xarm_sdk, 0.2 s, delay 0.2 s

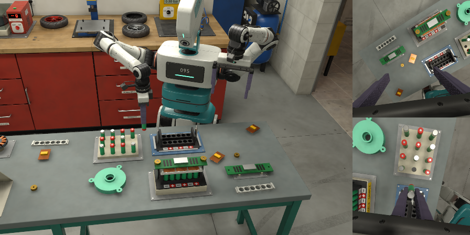R 440 -132 177, 0 0 -100, -93 -37 0, 20. L 437 251 395, 0 0 -100, 0 -100 0, 128. Base. Camera 1633 279 1094, -80 -17 -58, -23 97 4
right.set_servo_cartesian([439.9, -131.6, 176.6, -180.0, 0.3, -68.2])
right.set_gripper_position(132)
left.set_servo_cartesian([436.6, 250.6, 394.7, 180.0, 0.0, 0.1])
left.set_gripper_position(850)
base.move(0.0, 0.0, 0.0)

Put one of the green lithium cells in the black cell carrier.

right.set_servo_cartesian([416.2, -48.4, 182.8, -180.2, 0.1, -68.1])
right.set_gripper_position(66)
left.set_servo_cartesian([436.7, 250.5, 394.6, 179.9, 0.0, 0.1])
